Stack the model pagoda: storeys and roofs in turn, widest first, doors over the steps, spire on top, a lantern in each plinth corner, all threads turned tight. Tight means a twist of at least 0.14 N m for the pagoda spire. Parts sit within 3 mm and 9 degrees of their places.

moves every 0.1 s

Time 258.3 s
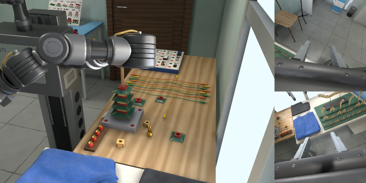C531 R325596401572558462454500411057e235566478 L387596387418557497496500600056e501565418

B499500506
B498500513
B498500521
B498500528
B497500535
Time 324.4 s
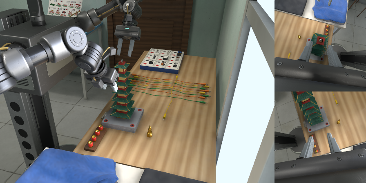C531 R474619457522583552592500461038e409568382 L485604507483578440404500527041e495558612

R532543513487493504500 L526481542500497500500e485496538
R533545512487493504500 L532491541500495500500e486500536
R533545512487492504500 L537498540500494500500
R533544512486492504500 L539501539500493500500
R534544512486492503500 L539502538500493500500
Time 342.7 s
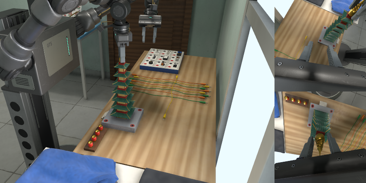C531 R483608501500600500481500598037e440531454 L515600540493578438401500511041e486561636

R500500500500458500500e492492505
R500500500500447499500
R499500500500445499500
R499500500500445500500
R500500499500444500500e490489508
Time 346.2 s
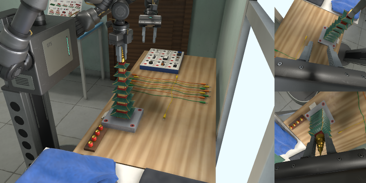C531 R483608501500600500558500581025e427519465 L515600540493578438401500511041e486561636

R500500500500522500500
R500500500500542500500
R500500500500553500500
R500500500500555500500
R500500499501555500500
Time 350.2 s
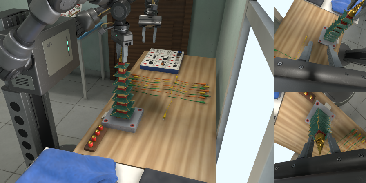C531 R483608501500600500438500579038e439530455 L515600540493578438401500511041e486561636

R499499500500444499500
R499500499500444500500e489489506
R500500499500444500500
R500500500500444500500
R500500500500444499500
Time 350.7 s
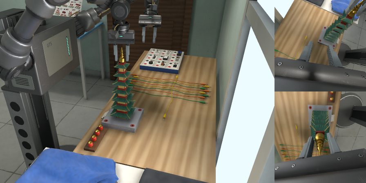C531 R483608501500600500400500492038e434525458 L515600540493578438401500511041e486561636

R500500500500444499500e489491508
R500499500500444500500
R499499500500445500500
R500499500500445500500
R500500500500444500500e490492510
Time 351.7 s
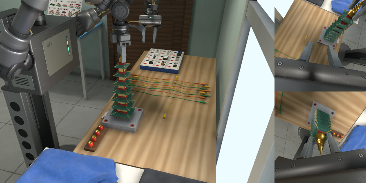C531 R483608501500600500544500410038e428520464 L515600540493578438401500511041e486561636

R500500500500444500500e501501498
R500500500500444500500e500501499
R500500500500444500500e501501499
R500500500500444500500e500500500
R500499500500444500500
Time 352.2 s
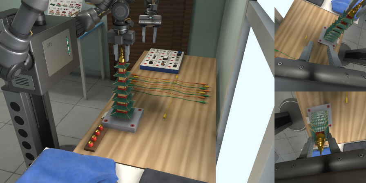C531 R483608501500600500597500477038e428520464 L515600540493578438401500511041e486561636

R500500500500445500500e500500500
R500500499500444500500e502501497
R499500500500445500500
R500499499500444500500e500500500
R499499500500455500500
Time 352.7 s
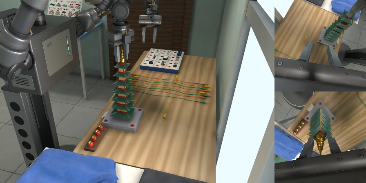C531 R483608501500600500568500573038e427519464 L515600540493578438401500511041e486561636

R500500500500476500500
hold
hold
R500500500500500500462
hold
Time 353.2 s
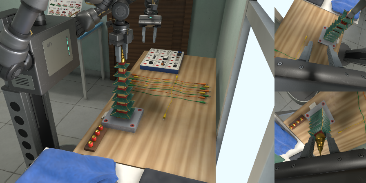C531 R483608501500600500558500581027e427519464 L515600540493578438401500511041e486561636

hold
hold
R500500500500512500500
R500500500500533500500
R500500500500549500500
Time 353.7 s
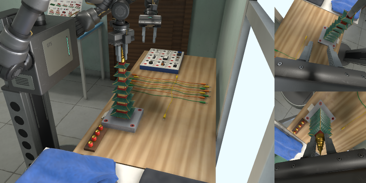C531 R483608501500600500579500562024e428520463 L515600540493578438401500511041e486561636

R499500500500555500500
R499500500500556500500
R499500500501555500500
R499500500501556500500
R499500500500556500500
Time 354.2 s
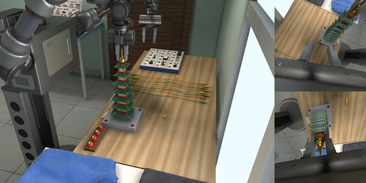C531 R483608501500600500595500469024e433524458 L515600540493578438401500511041e486561636

R499500500500555500500
R499500500500555500500
R499500500500555500500
R499500500501556500500
R498500500501556500500e508508495
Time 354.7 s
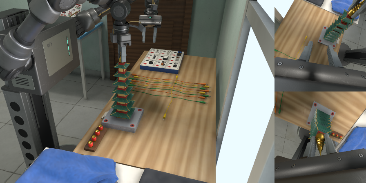C531 R484608501501600500528500404024e439529455 L515600540493578438401500511041e486561636

R498500500500556501500e504504498
R498500501500556501500e502502499
R498500501500555500500e501501499
R498500501500556500500e500500500
R498500501501556500500e499500500
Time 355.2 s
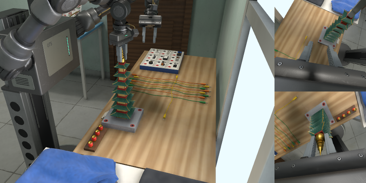C531 R484608501500600500436500423024e440530454 L515600540493578438401500511041e486561636

R498500501501556500500e499500499
R498500501501556500500e500500499
R499499501500556500500e501500500
R499499501500555500500e501501500
R499499501501555500500e500500500
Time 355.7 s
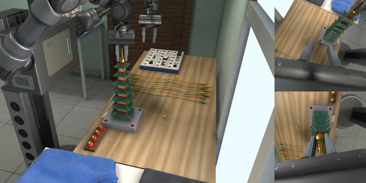C531 R483608501500600499400500509024e440531454 L515600540493578438401500511041e486561636

R499499501501556500500e499499500
R499499501501556500500e500500500
R499499501500556500500e501500500
R499499501500555500500e501500500
R499499501501556500500
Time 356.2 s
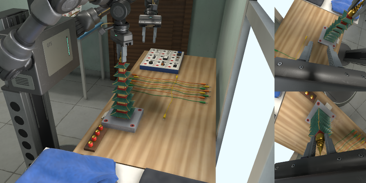C531 R483608501500600499452501588024e440531454 L515600540493578438401500511041e486561636

R500499501501544500500e504505498
R500499501500523500500
hold
hold
R500499501501500500500
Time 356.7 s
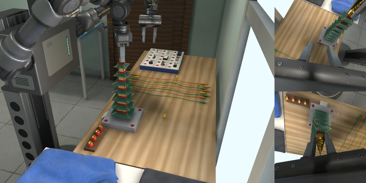C531 R483608501500600499481501598024e441532454 L515600540493578438401500511041e486561636

hold
hold
R500499501500500500514
hold
hold
hold
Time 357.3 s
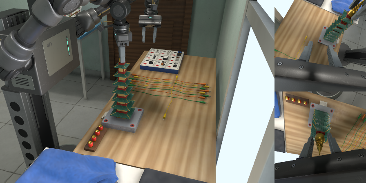C531 R483608501500600499481501598038e441532454 L515600540493578438401500511041e486561636

R499500499501496500500
R499500499500478500500
R500500500500458500500
R500500500500447500500e491490506
R500500500500445500500
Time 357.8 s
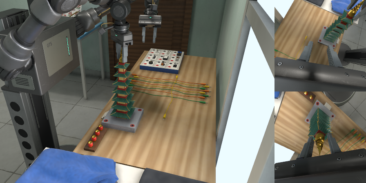C531 R483608501500600500438500578038e439530455 L515600540493578438401500511041e486561636

R499500500500444500500
R499500500500444500500
R500500500500444499500e490490506
R500499500500444499500
R500499500500444500500
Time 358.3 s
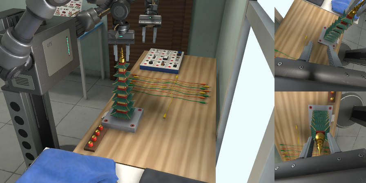C531 R483608501500600500400500492038e434525458 L515600540493578438401500511041e486561636

R500500500500445500500
R500500500500445500500e489491508
R500500499500444500500
R500499500500444500500
R499500500500444500500
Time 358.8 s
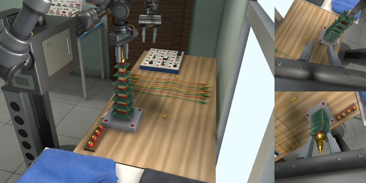C531 R483608501500600500442500419038e430521462 L515600540493578438401500511041e486561636

R500500500500444500500
R500500500501445500500e496497502
R500500500501444499500e499500499
R500500499500444499500e500501497
R500500499500444500500
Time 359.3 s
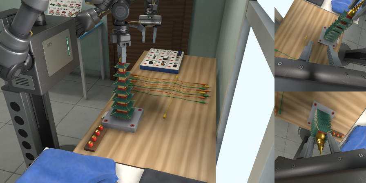C531 R483608501500600500544500410038e428520464 L515600540493578438401500511041e486561636

R500499500500444500500e500500500
R500499500500445500500
R499500500500445500500e501500499
R499500500500444500500e502501497
R500500500500445500500
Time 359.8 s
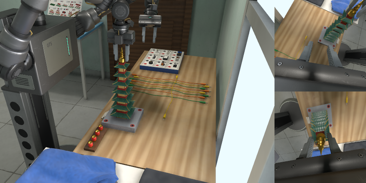C531 R483608501500600500599500486038e428520464 L515600540493578438401500511041e486561636

R501500500500445500500e500500500
R500500500500444500500e501500499
R499500500500444500500
R500500499500448500500e495497504
R499500500500466500500
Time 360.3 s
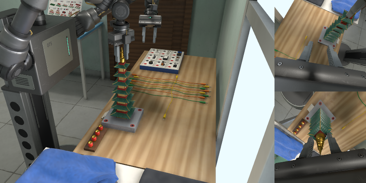C531 R483608501500600500568500573038e427519465 L515600540493578438401500511041e486561636

R500500500500486500500
hold
R500500500500500500462
hold
hold
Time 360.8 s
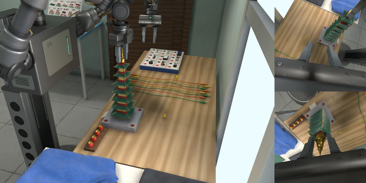C531 R483608501500600500558500581029e427519465 L515600540493578438401500511041e486561636

hold
R500499500
hold
R500499500500504500500
R500499500500522500500
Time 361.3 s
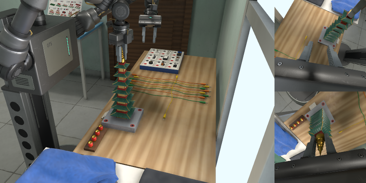C531 R483608501500600500560500580024e427519465 L515600540493578438401500511041e486561636

R500499500500541500500
R500499500500552500500
R500499500500554500500
R500499500500555500500
R499499500500555500500
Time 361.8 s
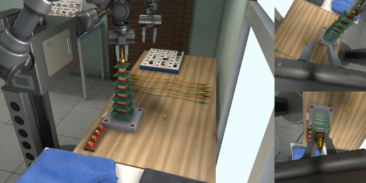C531 R483608501500600500600500499024e431522461 L515600540493578438401500511041e486561636

R499499500500555500500
R499499500500554500500
R499499500500554500500
R498499500500555500500e507507493
R498499500500555500500
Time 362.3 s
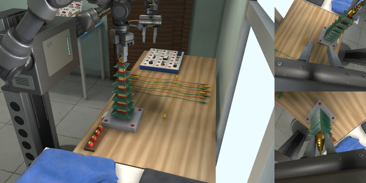C531 R484608501500600500557500418024e436527457 L515600540493578438401500511041e486561636

R498499500500554500500
R498499500500554500500
R498499500500555500500
R498499501500555500500e503504497
R498499501500555500500e500500499
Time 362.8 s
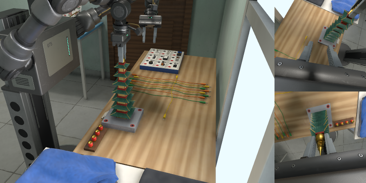C531 R484608501500600500465500406024e440531454 L515600540493578438401500511041e486561636

R498499501500555500500e498498501
R498499501500555500500e500500500
R498499501501555500500e499499500
R498499502501554500500e500500499
R498499502501555500500e499499500
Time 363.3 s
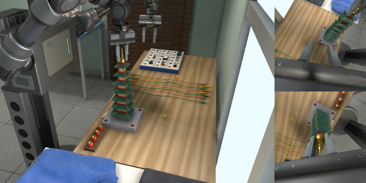C531 R483608501501600500403501474024e440530454 L515600540493578438401500511041e486561636

R499499501500551501500e500500501
R499499500500534501500
R499499500500515500500
hold
hold
hold
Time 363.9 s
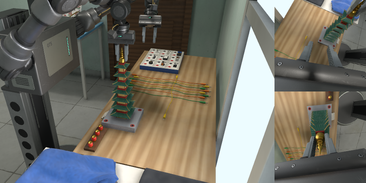C531 R483608501500600500401500513025e440531454 L515600540493578438401500511041e486561636

R499499499500523500500e499499500
R499499499500546500500e499499500
R499499500500559500500e498498501
R499499500500560500500 L499499500
R499500500500560501500e501501499
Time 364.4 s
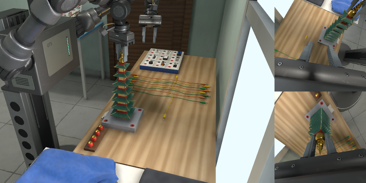C531 R483608501500600500433501575026e440531454 L515600540493578438401500511041e486561636

R499500500501556500512e500500499
R499500500500537500500
R499500500500517500500
hold
R500500500500496500500
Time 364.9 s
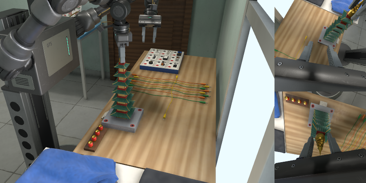C531 R483608501500600500481500598038e440531454 L514600540493578438401500511041e486561636

R500499500500477500500
R499499500500456500500
R499500500500443500500e490490505
R500500500500441500500
R500500500500442500500
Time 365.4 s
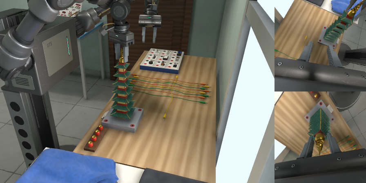C531 R483608501500600500422500562038e437528456 L514600540493578438401500511041e486561636

R500500500500441500500e490490506
R500500500500441500500
R500499500500441499500
R499500500500442499500e489491507
R499500500500441500500
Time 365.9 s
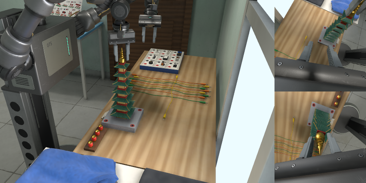C531 R483608501500600500403500474038e432523460 L514600540493578438401500511041e486561636

R500500500500441500500
R500499500500445500500e490492509
R500499500500465500500
R500499500500486500500
hold
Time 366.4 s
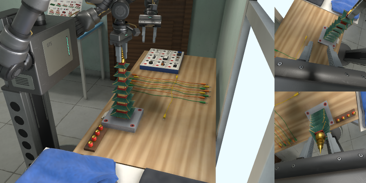C531 R483608501500600500454500411038e428520463 L514600540493578438401500511041e486561636

hold
hold
hold
R491490504
R482481507500499500500
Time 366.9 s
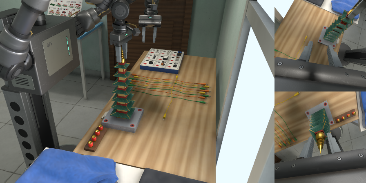C531 R482607502500600500454500411038e428519463 L515600540493578438401500511041e486561636

R477475506500496499500
R477477501499493498500
R484484491499488496500e479489489
R492492483498484495500e488495481
R498498478498482494500e493499475
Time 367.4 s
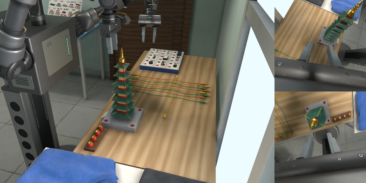C531 R473598500505600498469500405038e418514459 L514600540493578438401500511041e486561636

R499500476499481494500e492499475
R499500476499481494500e493500472
R498499477499481494500e492501470
R498500478500481494500
R499500477500481494500e490504468
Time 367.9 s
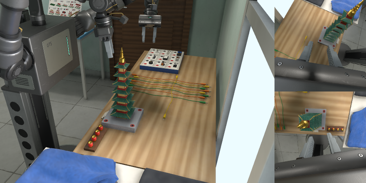C531 R473598489516599501502500400038e413514444 L514600540493578438401500511041e486561636

R499500477500481494500e492507464
R498500477501481494500
R498500478502481494500
R498499479502481494500
R498499479502481494500e490515461
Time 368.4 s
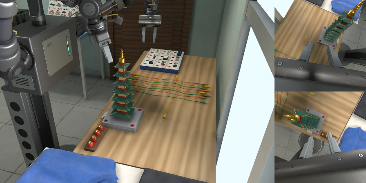C531 R472597477525596510536500407038e408518427 L514600540493578438401500511041e486561636

R497500479503482494500e491519459
R498500478503482494500
R498500478503481495500
R497499479504481495500
R496499480504481495500
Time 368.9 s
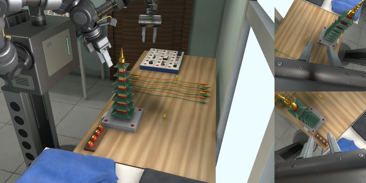C531 R471597467529593524564500423038e401527408 L514600540493578438401500511041e486561636

R496500479504481496500
R497500479504481496500
R497500480505482496500
R497499481505483497500
R497499485504486498500e494518483
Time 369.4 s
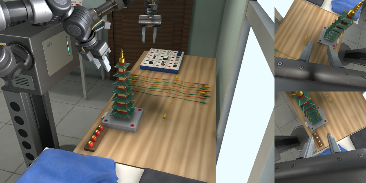C531 R469597456525588540585500447038e395538395 L514600540493578438401500511041e486561636

R498499489503490498500e498515487
R498500495
R499500498500498500500
hold
hold
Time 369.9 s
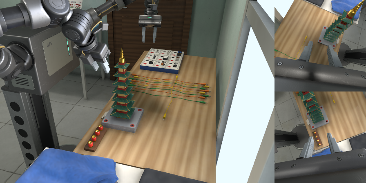C531 R468597453522587545590500456038e394541391 L514600540493578438401500511041e486561636

hold
R501500500 L501500499
R502500499 L502500499 B498500500
R504500499 L503500499 B496500500
R505500499 L505500499 B494500500
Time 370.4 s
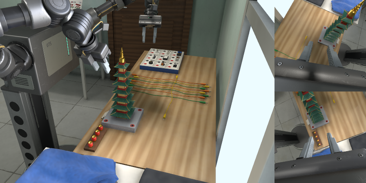C531 R468597453522587545590500456038e394541392 L515600540493578438401500511041e486561636

R506499498 L506499498 B493500500
R508500497 L508500497 B491500500
R511500497 L511500497 B489500500
R512500497 L512500497 B488500501
R512499496 L512499496 B487500501
